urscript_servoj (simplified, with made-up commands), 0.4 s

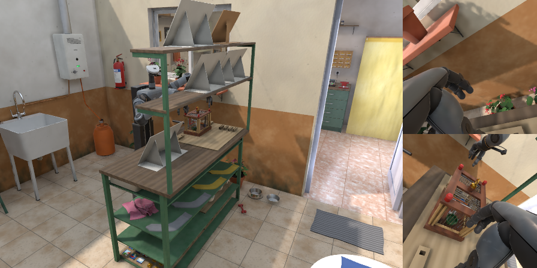R joints 48 53 -19 126 94 -90 -6, 467 -80 1174, 0 0 -100, 21 98 -1, 70, tips 16 3 124, 27 90 125, 6 90 125, -13 40 66. L joints 123 100 -127 101 -100 103 -54, 441 470 1115, 0 0 -100, 36 -93 0, 70, tips 17 -4 123, 27 -90 125, 6 -90 124, -13 -40 67. Torso joints 711. Base. Camera 1816 -1952 1857, -49 80 -36, 85 52 0
right: servoj([0.8301, 0.9171, -0.3246, 2.1987, 1.6445, -1.5675, -0.1099])
right: rq_move(69)
right: set_thumb([0.016, 0.003, 0.124])
right: set_index([0.027, 0.090, 0.125])
right: set_middle([0.006, 0.090, 0.125])
right: set_ring([-0.013, 0.040, 0.066])
left: servoj([2.1519, 1.7370, -2.2191, 1.7704, -1.7429, 1.7905, -0.9415])
left: rq_move(70)
left: set_thumb([0.017, -0.004, 0.123])
left: set_index([0.027, -0.090, 0.125])
left: set_middle([0.006, -0.090, 0.124])
left: set_ring([-0.013, -0.040, 0.067])
set_torso([0.711])
set_base([0.000, 0.000, 0.0000])

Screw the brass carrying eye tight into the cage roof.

halt
